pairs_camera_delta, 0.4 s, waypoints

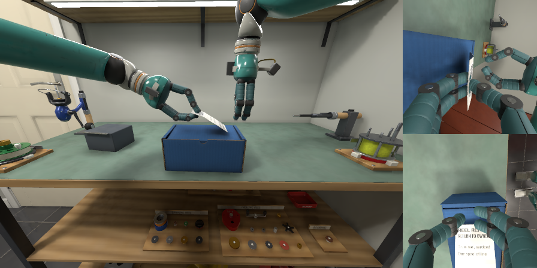R 110 -59 389, 0 92 40, -5 40 -91, 12, tips 0 -16 146, 12 14 146, -12 14 146. L -20 -66 387, 89 44 15, 47 -83 -31, 0, tips 0 6 145, 12 -7 146, -12 -7 147. Base. Head 0 20. Camera 1012, 0 -94 -34

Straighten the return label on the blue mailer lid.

R: position x=-50 y=+12 z=+14 rotation rx=-2.6 ry=+0.0 rz=-0.1 grip=+1 thumb thumb_x=+0 thumb_y=+0 thumb_z=+0 index index_x=+0 index_y=+0 index_z=+0 middle middle_x=+0 middle_y=+0 middle_z=+0 | L: position x=-7 y=+21 z=+8 rotation rx=+0.4 ry=-4.2 rz=+11.7 thumb thumb_x=+0 thumb_y=-9 thumb_z=-4 index index_x=+0 index_y=+7 index_z=-3 middle middle_x=+0 middle_y=+8 middle_z=-3 | base forward=+0 left=+0 turn_left=+0.0
